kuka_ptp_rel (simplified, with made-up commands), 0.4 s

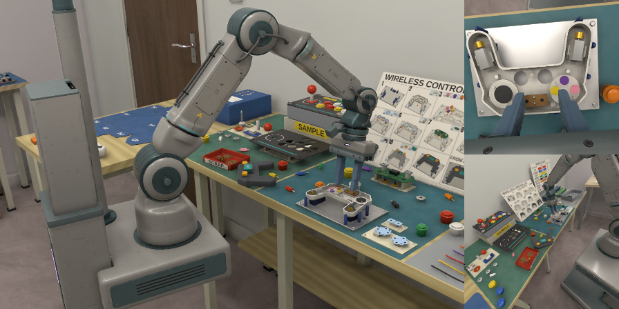R joints 6 33 0 98 -5 60 -16, 545 -63 65, -19 -6 -98, -23 97 -1, 40. Torso joints 439. Base. Camera -228 -1049 649, 38 85 -37, 90 -43 -5

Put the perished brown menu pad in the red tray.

PTP_REL {A1 0.80, A2 0.66, A3 -0.19, A4 -0.69, A5 0.15, A6 -0.11, A7 -0.84}
